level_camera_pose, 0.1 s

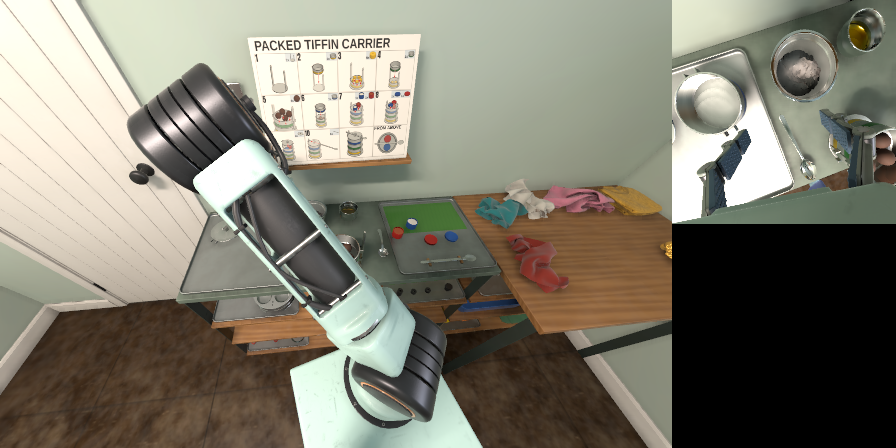R -150 581 532, 13 98 13, 99 -13 2, 116. Base. Head -20 48. Camera 688, 0 74 67, 100 0 0
R463645383513598513599487502116 B500500500 E500500

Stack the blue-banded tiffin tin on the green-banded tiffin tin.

R453648386513598517599489488128
